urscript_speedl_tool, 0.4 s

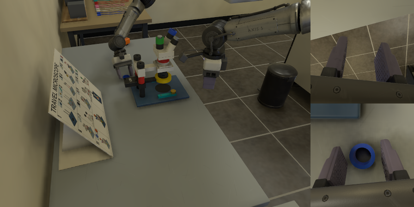R -164 669 1052, 25 82 -51, -90 0 -44, 53. L 187 461 683, 0 100 0, 19 0 98, 44. Base. Camera 694, 0 64 77, 100 1 0

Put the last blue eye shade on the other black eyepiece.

speedl(in_tool([0.000, 0.000, 0.000, 0.00, 0.00, 0.00]), a=5) # right
rq_move(140) # right
speedl(in_tool([0.000, 0.000, 0.000, 0.00, 0.00, 0.00]), a=5) # left
rq_move(137) # left
set_base([0.000, 0.000, 0.000])
